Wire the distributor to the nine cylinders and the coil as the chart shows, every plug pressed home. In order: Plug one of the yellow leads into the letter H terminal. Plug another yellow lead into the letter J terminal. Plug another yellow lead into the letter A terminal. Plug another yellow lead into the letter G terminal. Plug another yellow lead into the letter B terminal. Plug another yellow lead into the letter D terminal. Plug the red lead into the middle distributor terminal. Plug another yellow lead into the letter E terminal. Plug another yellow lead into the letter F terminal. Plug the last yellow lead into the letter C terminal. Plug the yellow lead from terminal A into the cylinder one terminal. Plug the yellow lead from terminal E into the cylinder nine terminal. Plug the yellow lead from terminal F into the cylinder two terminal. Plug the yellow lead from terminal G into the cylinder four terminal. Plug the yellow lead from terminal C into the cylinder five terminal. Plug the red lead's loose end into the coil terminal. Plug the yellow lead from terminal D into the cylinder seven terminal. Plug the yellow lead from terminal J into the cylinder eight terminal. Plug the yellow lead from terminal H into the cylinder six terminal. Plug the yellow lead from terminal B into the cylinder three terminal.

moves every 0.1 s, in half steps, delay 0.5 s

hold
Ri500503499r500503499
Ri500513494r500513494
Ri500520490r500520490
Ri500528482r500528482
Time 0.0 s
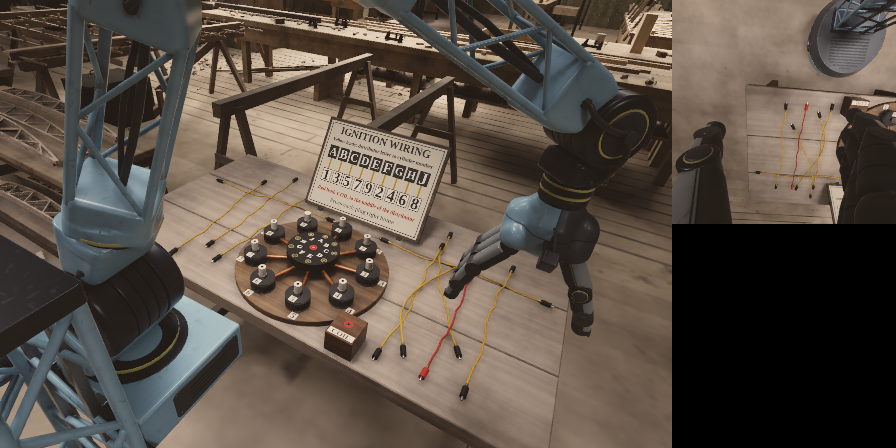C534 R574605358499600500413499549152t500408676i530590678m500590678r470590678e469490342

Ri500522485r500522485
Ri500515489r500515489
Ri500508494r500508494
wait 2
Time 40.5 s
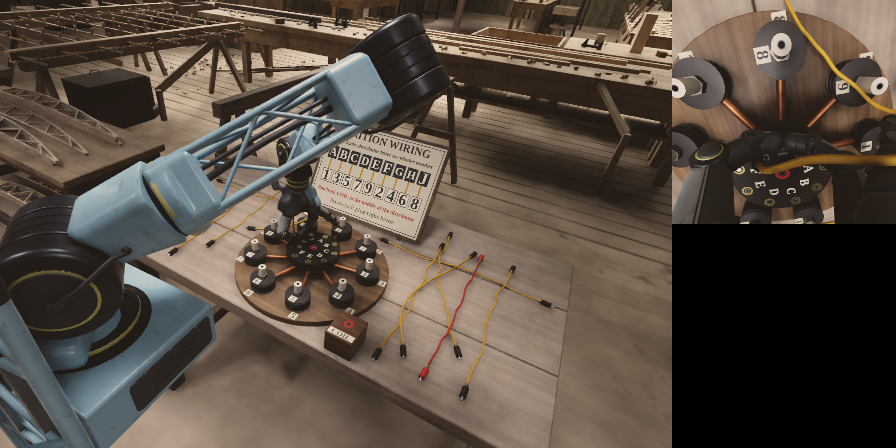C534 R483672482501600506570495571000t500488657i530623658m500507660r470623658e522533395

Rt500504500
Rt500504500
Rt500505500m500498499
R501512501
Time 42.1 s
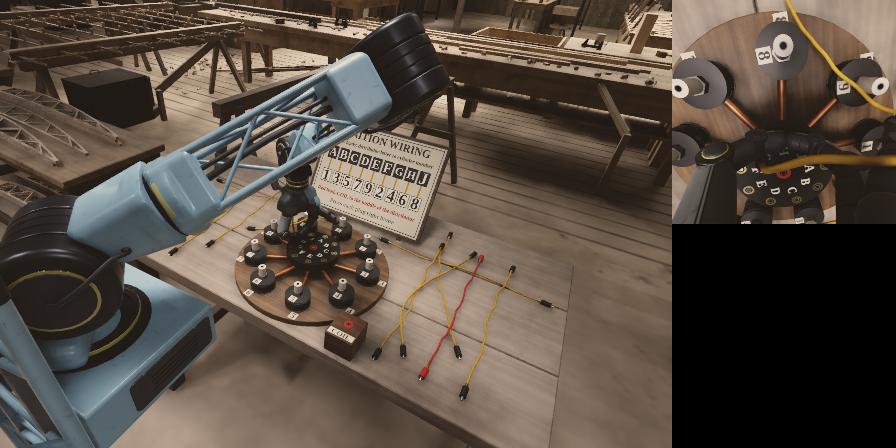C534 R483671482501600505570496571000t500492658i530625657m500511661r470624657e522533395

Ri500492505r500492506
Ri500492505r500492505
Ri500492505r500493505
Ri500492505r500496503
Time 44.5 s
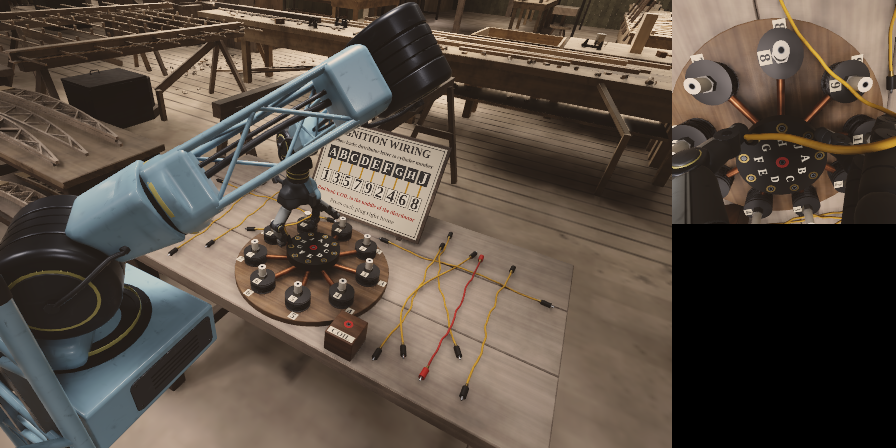C534 R483666482501600505570496571090t500440674i530620661m500553678r470624657e521530393

R513466485t500504500
R517446481t500501500
R520428478t500498500
R522418479
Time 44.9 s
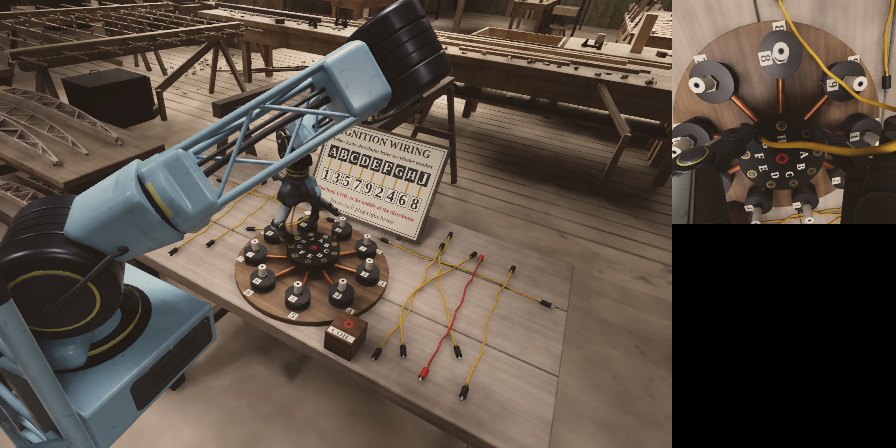C534 R483664482501600506570495571075t500449676i530625657m500547678r470625657e521528392

R516412485
R510418490
R506432494
R503454497
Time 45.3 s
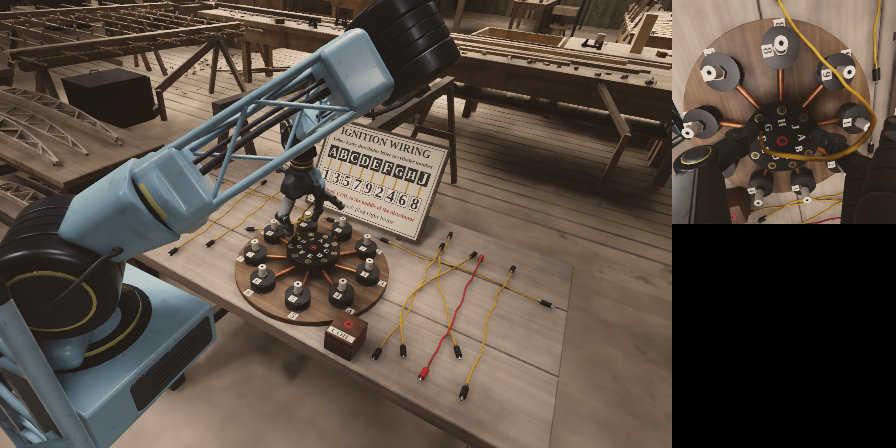C534 R486656479501600506570495571071t500453676i530625657m500547678r470625657e521523386

R500474500
R499488501
hold
hold
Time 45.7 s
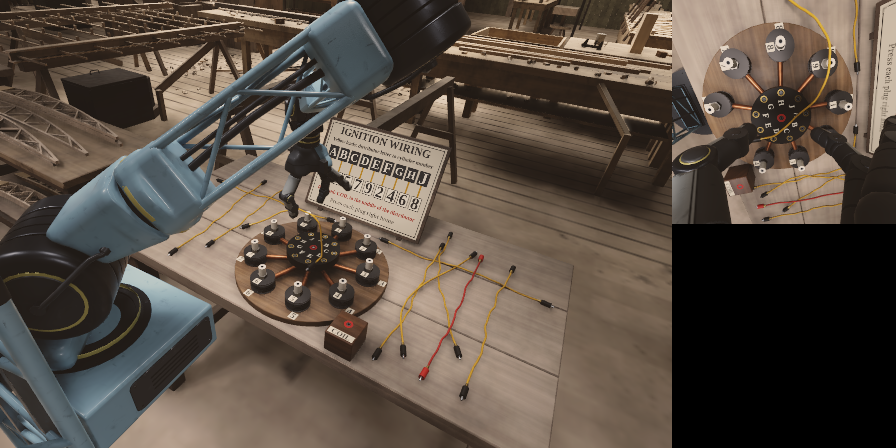C534 R489637475501600506570495571072t500452676i530625657m500547678r470625657e518514375

R500496500t500500499m500499499
R497492503500502500500t500504494m500495494
R491492508501512499500t500508489m500492489
R483500514501522499500t500510485m500490485
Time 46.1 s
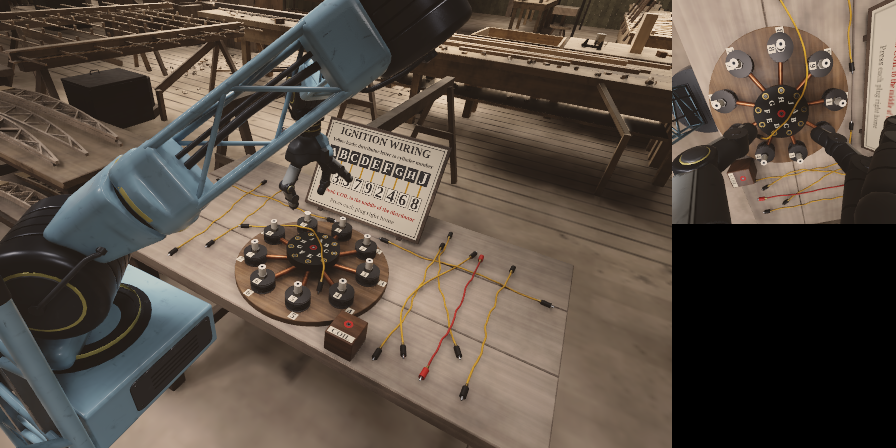C534 R489631475501600506570495571072t500452676i530625657m500547678r470625657e517511372

R471512522501536499500t500511487m500490488
R464522529503550497500t500508491m500490493
R457528536501558496500t500505495m500490497
R450534540501562496500t500503498m500494499
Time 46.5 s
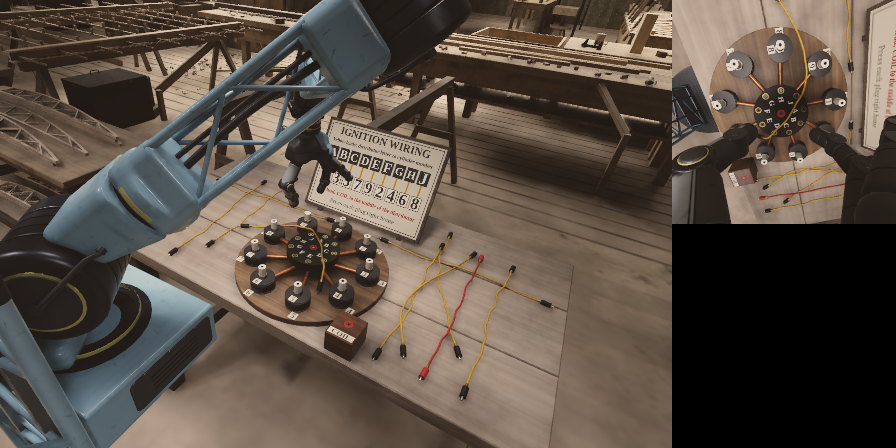C534 R489630476501600506571495570066t500454673i530625657m500543675r470625657e517510372

R445540544500566494500t500502500m500494499
R444542546500566494500t500505502m500495500
R444544546500566494500t500507502
R444546546500566494500t500505501
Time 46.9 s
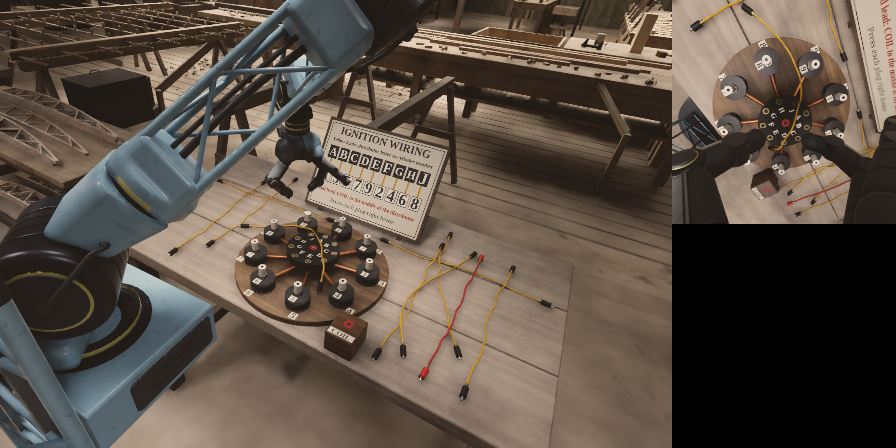C534 R483634481505600506589493545041t500466659i530625657m500531661r470625657e511507380

R444546546500564494500t500504500
R444546546499564496500t500499499i500499501m500498499r500499501
R444546546499564496500t500502498i500497503m500494497r500495504
R445548544499566496500t500501500i500499500m500501500r500500499
